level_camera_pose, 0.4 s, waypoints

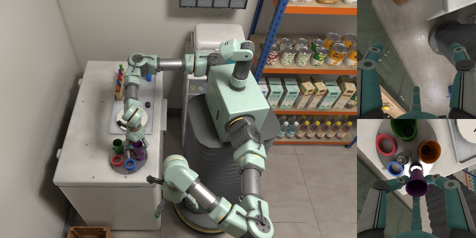R -164 1155 725, 0 100 0, 86 0 52, 39, tips 0 -26 146, 24 14 146, -26 14 146. L 17 986 381, 0 100 0, -21 0 98, 142, tips 0 82 147, 71 -41 147, -71 -41 147. Base. Camera 1275, 3 79 61, 100 -3 0
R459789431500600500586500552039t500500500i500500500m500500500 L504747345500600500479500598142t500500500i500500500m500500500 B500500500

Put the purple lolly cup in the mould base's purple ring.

R459789431500600500586500552024t500508497i489494495m510495496
